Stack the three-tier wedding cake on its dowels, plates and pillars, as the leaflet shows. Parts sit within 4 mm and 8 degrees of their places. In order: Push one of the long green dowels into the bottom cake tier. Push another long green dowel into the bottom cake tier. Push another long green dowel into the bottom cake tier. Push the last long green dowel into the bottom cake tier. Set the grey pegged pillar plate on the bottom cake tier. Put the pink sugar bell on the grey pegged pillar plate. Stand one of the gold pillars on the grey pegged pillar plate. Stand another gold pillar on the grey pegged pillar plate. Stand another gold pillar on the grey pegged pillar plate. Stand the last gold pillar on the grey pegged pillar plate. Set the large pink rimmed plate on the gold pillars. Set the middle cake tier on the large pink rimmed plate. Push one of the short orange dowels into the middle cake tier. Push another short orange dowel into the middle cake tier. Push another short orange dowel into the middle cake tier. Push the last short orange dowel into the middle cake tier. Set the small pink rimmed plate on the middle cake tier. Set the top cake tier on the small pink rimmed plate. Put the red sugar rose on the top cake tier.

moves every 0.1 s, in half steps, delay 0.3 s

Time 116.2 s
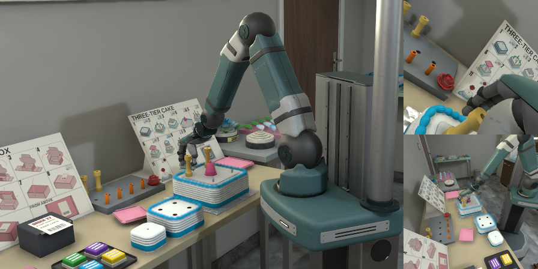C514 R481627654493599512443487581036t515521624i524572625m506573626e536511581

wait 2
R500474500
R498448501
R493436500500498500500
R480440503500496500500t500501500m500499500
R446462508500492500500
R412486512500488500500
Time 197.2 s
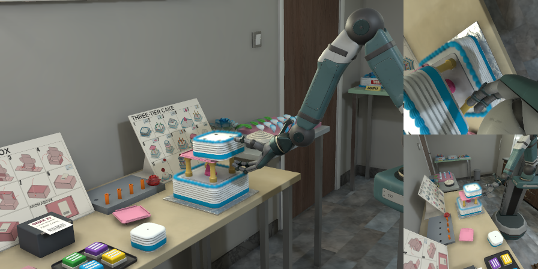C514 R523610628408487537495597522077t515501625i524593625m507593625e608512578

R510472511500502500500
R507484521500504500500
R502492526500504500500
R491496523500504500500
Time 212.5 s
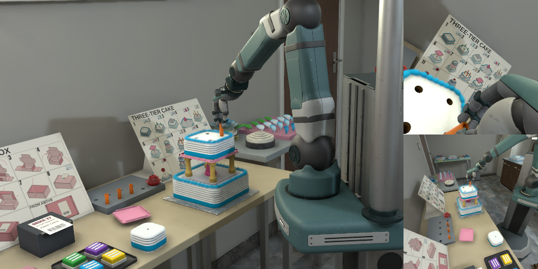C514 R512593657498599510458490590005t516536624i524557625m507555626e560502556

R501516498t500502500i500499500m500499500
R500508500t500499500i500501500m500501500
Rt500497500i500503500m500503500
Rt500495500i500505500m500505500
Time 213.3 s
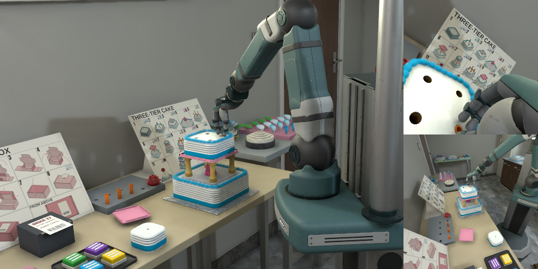C514 R512599657498599510458490590013t515532625i524561626m507558626e559503559

R487462499500498500500m500499500
R457464498500492500500
R420484497500484500500
R399498499500482500500
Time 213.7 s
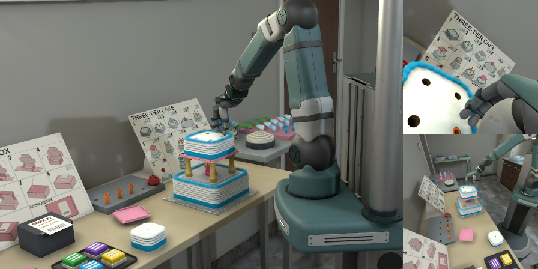C514 R511597657497599510458489590022t515528625i524565626m507566626e559503558

R394500496501482503500
R393500493501482503500
R390500493501482503500
R389502495501482503500
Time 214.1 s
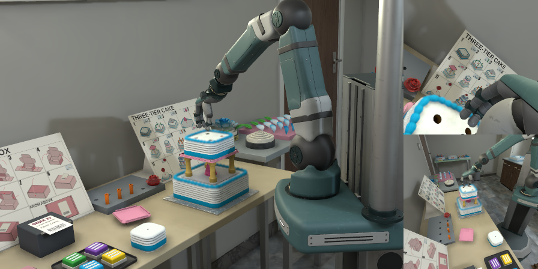C514 R494593657496599510448490584022t515529625i524565626m507565625e556503561

R390502493501484503500
R391502492502484504500
R393506493502486504500
R395518494501488503500
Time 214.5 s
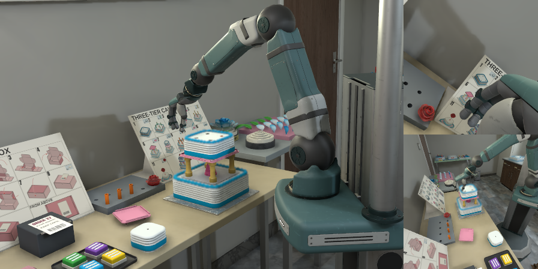C514 R471593656494599510437489577022t515529625i524565626m507565625e547507568

R398532496501488503500
R410552496501490503500
R424572495501492503500
R443588494501494503500
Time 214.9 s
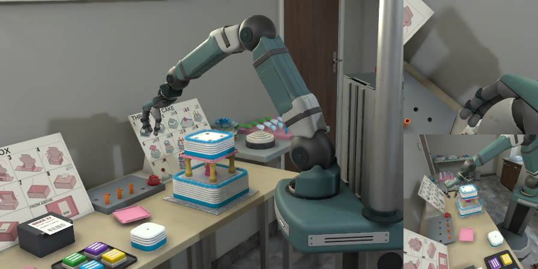C514 R446597655491599509428487569022t515529625i524565626m507565625e532515576

R463598497501496503500
R475600499
R482598499502498501500
R488582497
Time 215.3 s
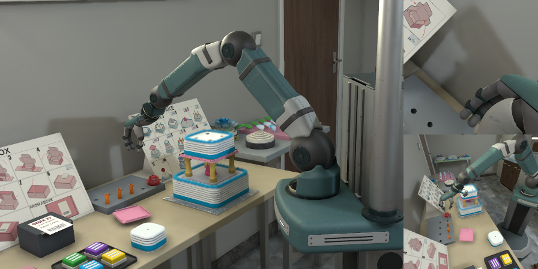C514 R433613654490599509426487565022t515529625i524565626m507565625e523523581

R494558499
R498532499500500500500
hold
hold
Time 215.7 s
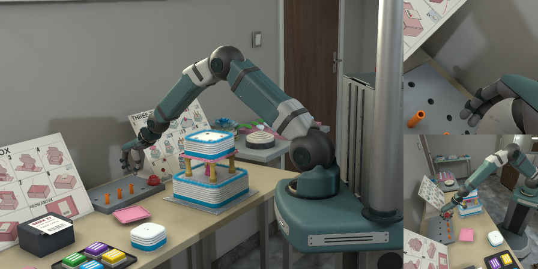C514 R430632654489599509425486564022t515529625i524565626m507565625e515533587

R500498500
hold
R498514503
R496532507
R493538508
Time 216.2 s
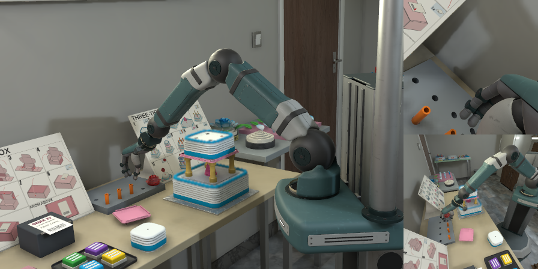C514 R430635654489599509425486564022t515529625i524565626m507565625e514535588

R495536504t500503500i500497500m500497500
R499526502t500506500i500494500m500495500
R500514500m500495500
R500506500t500506500i499494500m500495500
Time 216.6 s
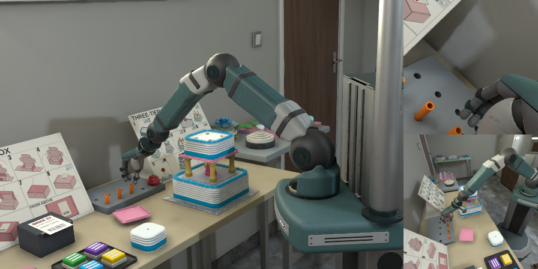C514 R429641655490599509425486564021t515529625i524565626m507565625e511540590

Rt500506500i499494500m500495500
Rt500505500i500494500m500495500
Rt500503499i500498499m499499499
Rt500507497i499498498m499498498
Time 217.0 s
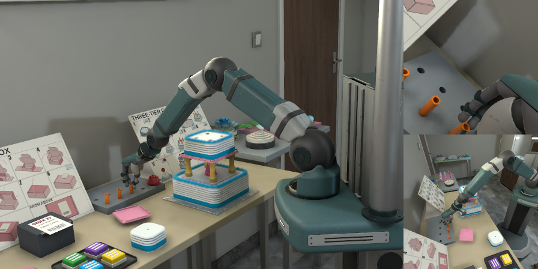C514 R429644655489599509425486564010t516534625i524559626m507560625e511541590

hold
Rt500508498i499496499m500496499
R500484500
R500462500
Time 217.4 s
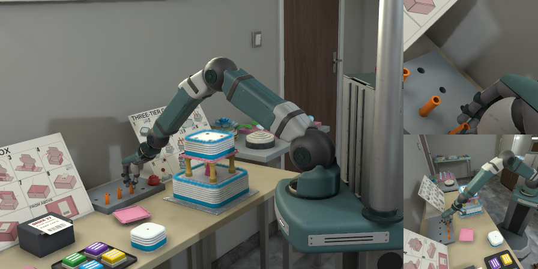C514 R429644655489599509425486564007t515536625i524557626m506558625e511541590

R500438500
R500420500
R500406500
R500400500
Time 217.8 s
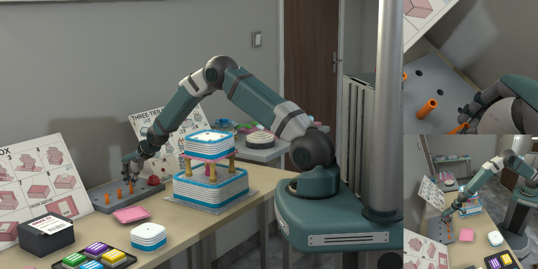C514 R428640655489599509425486564006t515537625i524556626m506558626e512539589

R500396500
R503396499
R513400498
R524402495500502500500
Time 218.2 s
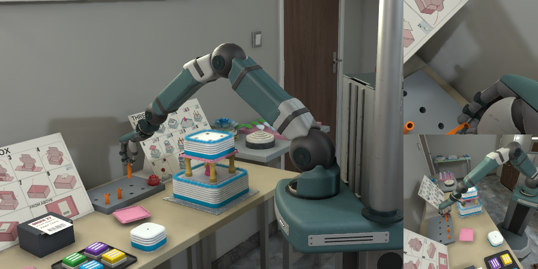C514 R429621655489599509425486564006t515537625i524556626m506558626e517530585

R543412493502504501500
R563424488502506504500
R581444485504508505500
R593464483506508506500
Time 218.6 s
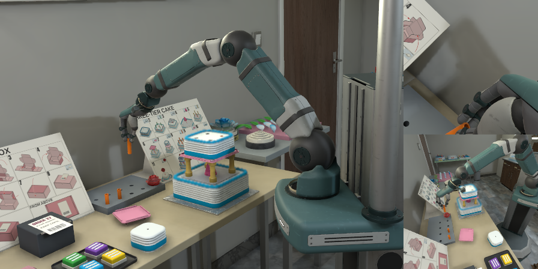C514 R432596655489599510425485565006t515537625i524556626m506558626e527518578

R599482482506510506500
R601492483506512506500
R601498483506512506500
R603502482507512504500
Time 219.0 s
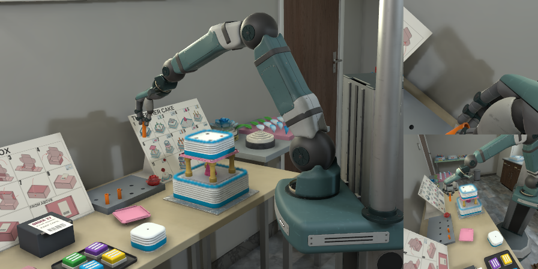C514 R451585651485598514430479569006t515537625i524556626m506558626e542508567

R603502482507512504500
R602502484507514504500
R592502485505514503500
R579504488505512503500
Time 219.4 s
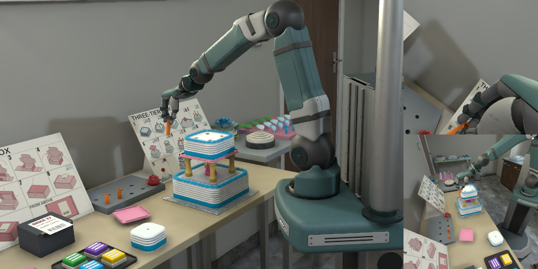C514 R470584648482596520437473573006t515537625i524556626m506558626e552503559

R570508492505512503500
R565510492503512502500
R556510491502510501500
R546510492503508499500
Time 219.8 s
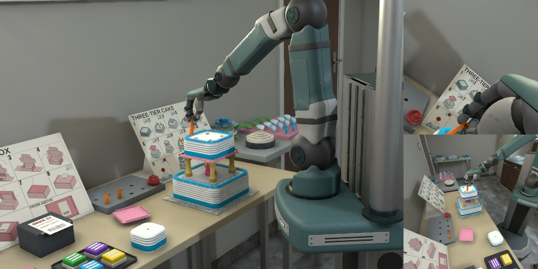C514 R489585644481594527445467577006t515537625i524556626m506558626e563501548

R530506497
R513502501500502500500
hold
R502500501500500500500
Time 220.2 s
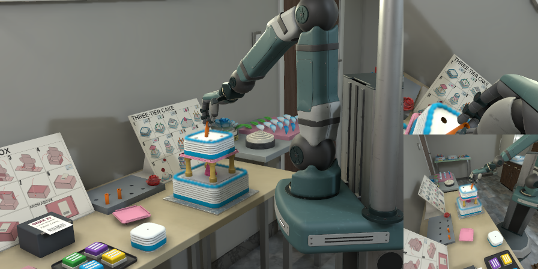C514 R501587642481593530452464580006t515537625i524556626m506558626e567501541

R500500500
R500504500498500499500
R499510502497500498500
R499512502497500498500
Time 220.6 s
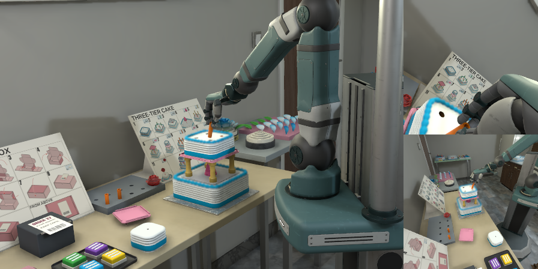C514 R503587642482593531453464580006t515537625i524556626m506558626e567501540

R500512500
R502508497
R504504493
R501500498493500496500
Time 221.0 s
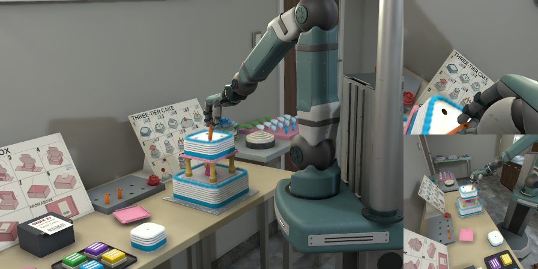C514 R503589642483594529452466581006t515537625i524556626m506558626e567501542

R496500507485498489500
R492502514482498487500
R492504514482498487500
R491504511482498487500
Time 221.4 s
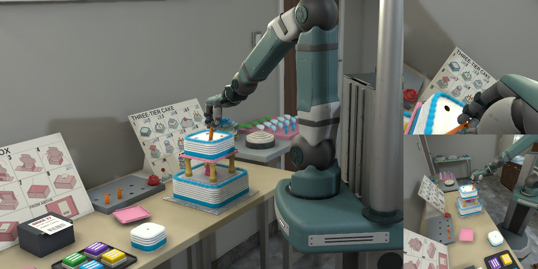C514 R504590641485596526451470582005t515537625i524556626m506557626e567501542

R491504511484498488500
R495504509491498492500
R498502503
hold
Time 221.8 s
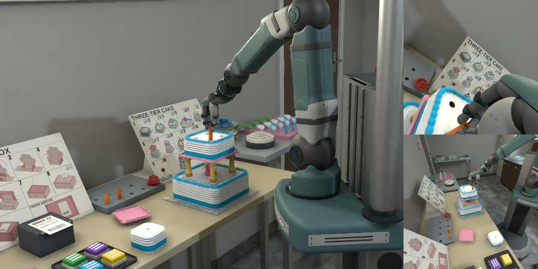C514 R502591644496599511448489584005t515537625i524556626m506557626e562501549

hold
R500518500
R500532500
R499534502
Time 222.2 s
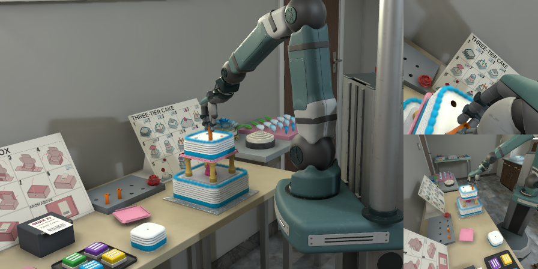C514 R502592644497600509447490584005t515537625i524556626m506557626e562501550

R500528500t499505498i499497499
R501518498t500502500i500499500m500499500
R500508500t500499500i500501500m500501500
Rt500497500i500503500m500504500
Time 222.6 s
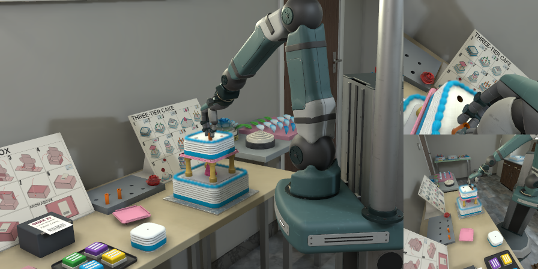C514 R502598645497600509447490584005t515537625i524556626m506557626e560502552

Rt500495500i500505500m500506500
Rt500492499i500509499m500509499
Rt500494500i500507500m500505500
Rt500497500i500504500m500502500
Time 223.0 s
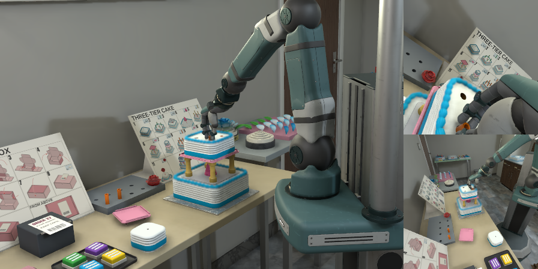C514 R502599645497599509447490584010t515534625i524558626m506560626e560502554

R500498500m500499500
R494480499t500501500
R484462500500498500500
R452468499500490500500
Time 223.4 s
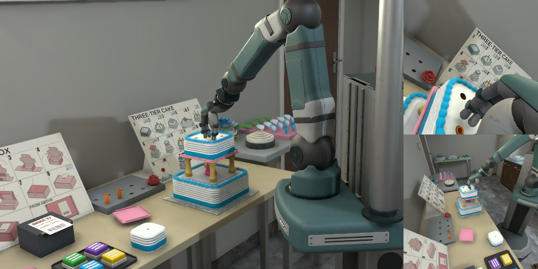C514 R502599645497599510447490584023t515528625i524565626m506566626e560502554

R417486500500484500500
R398498500501482503500
R393500497501482503500
R394500495501484503500
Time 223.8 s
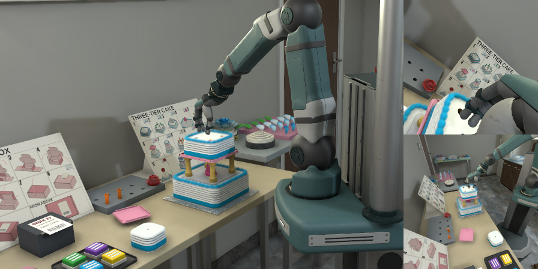C514 R494593644496599509443490581022t515529625i524565626m506565625e560502553

R393502497501484503500
R393502497501484503500
R392500494502486504500
R392502494501488505500
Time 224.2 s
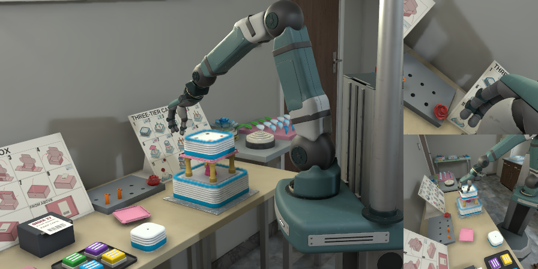C514 R472593645494599509433489573022t515529625i524565626m506565625e550504561

R394508496501488503500
R398522496501488503500
R403538496502490504500
R416558497502492504500
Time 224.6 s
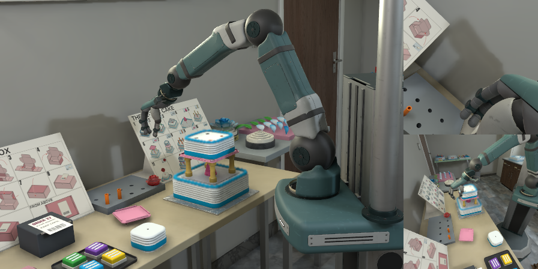C514 R446594644491599508425488565022t515529625i524565626m506565625e535511570

R431576499501494503500
R450590498499496502500
R466598499
R478600498502498501500
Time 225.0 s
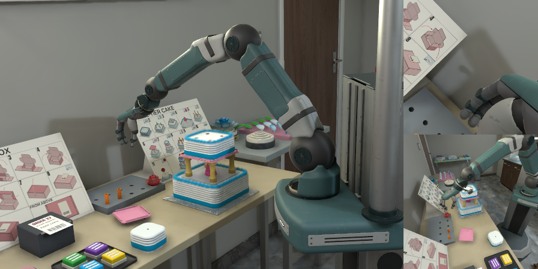C514 R429604644490599508421487560022t515529625i524565626m506565625e525518575

R485596498502498501500
R489576498
R494552499
R498526499
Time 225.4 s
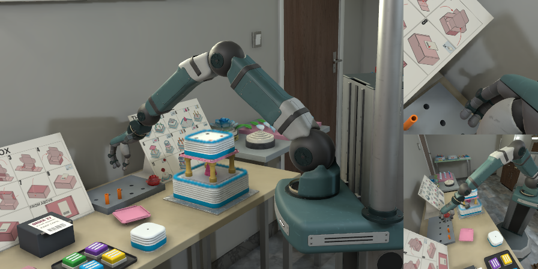C514 R422627644489599508420487558022t515529625i524565626m506565625e513531582

hold
hold
hold
R498518503
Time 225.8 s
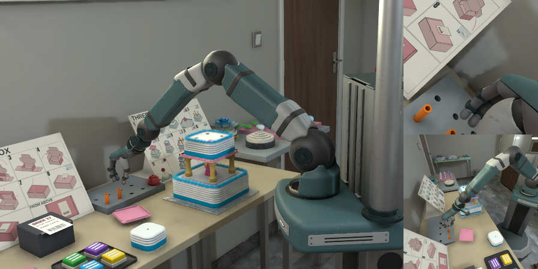C514 R421635644489599508420486558022t515529625i524565626m506565625e510535584

R494536506
R494542506
R495534504t500506500i500494500m500495500
R499522502
R500510500t500506500i500494500m500495500
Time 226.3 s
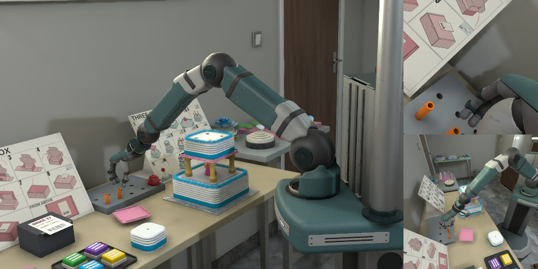C514 R420639644489599508420487558022t515529625i524565626m506565625e509538585

R500504500t500506500i500494500m500495500
Rt500506500i500494500m500495500
Rt500501500i500493500m500495500
Rt500505498i499498499m500499499
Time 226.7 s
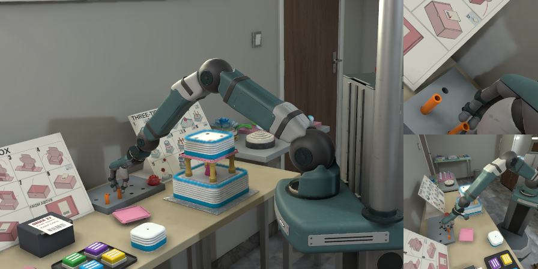C514 R420644645489599508420486558011t515534625i524560626m506560625e507541586

Rt501508497i499498498m500498498
hold
R500496500t500509498i499496499m500496499
R500476500i499495499m500495499
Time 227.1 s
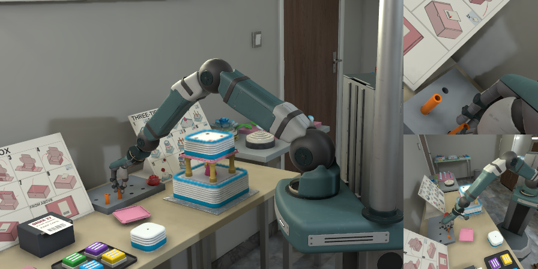C514 R420644645489599508420486558006t515535625i525555626m506557626e507541586

R500452500
R501428498
R500410500
R500398500
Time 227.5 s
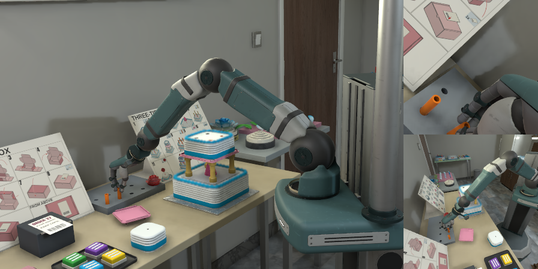C514 R420642645489599508420486558005t516537625i524557626m507558626e507540586

R500394500
R503392499
R506392501
R522396506500502500500
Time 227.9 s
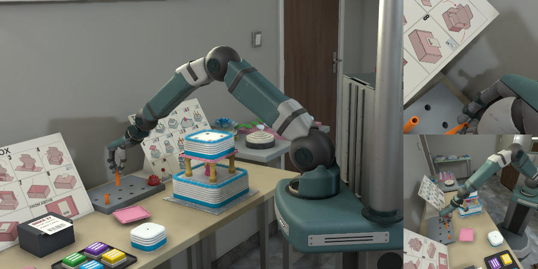C514 R420623645489599508420486558005t516537625i524556626m507557626e513531582

R541404510500506500500
R561418515502508504500
R579438519504510505500
R595460523506514506500
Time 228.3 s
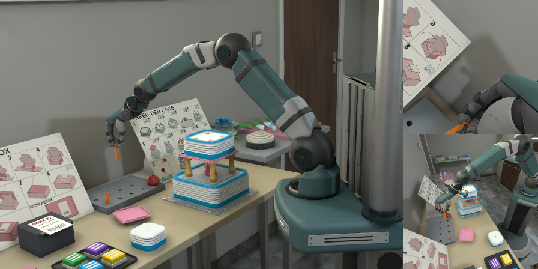C514 R423597646489599509421486559005t516537625i524556626m507557626e523520576

R603478526505516508500
R606492525506516506500
R606498525507516504500
R607502528507518504500
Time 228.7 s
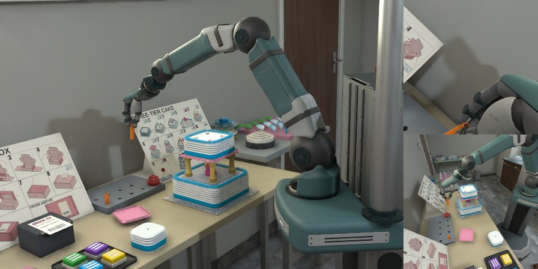C514 R438586649486598512426481564005t516537625i524556626m507557626e533513572

R608502529507518504500
R609500527505520503500
R606500525505520503500
R595502523507518504500
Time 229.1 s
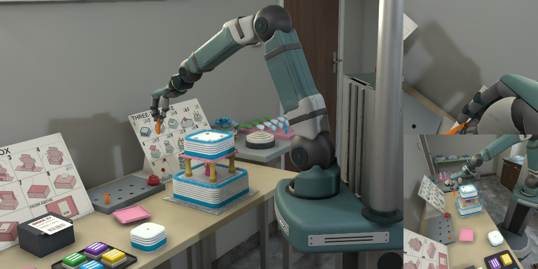C514 R464585655483596520437473573005t516537625i524556626m507557626e548506564

R582506523507516504500
R574508520504514500500
R567510516504512500500
R556510515503512502500
